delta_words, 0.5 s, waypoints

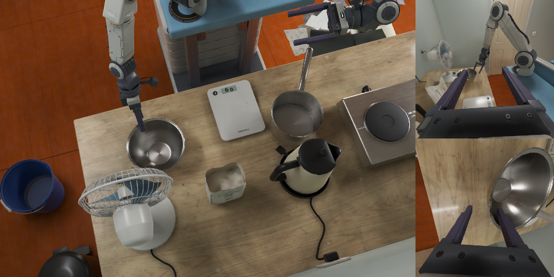R -251 1278 526, 10 92 -39, 24 -40 -88, 57. L 234 938 670, -98 15 -11, -13 -9 99, 80. Camera 1365, -1 94 34, 100 1 0

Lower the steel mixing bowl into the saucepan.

R right 29 near 4 tipaway 0 L right 0
